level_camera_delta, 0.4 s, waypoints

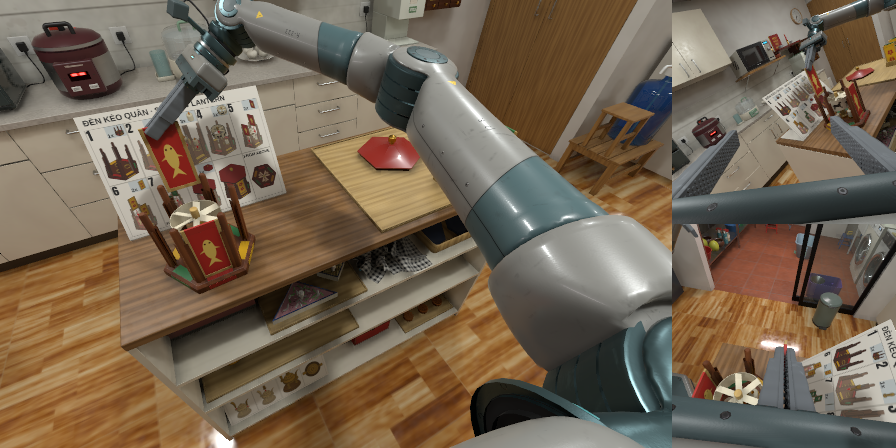R -343 284 538, -68 61 -40, -50 0 86, 3. L -609 291 63, 24 7 97, 92 31 -25, 128. Base. Head -28 45. Camera 583, 0 70 71, 100 0 0

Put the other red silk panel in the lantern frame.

R500575501500500500497 L500500500 B500500500
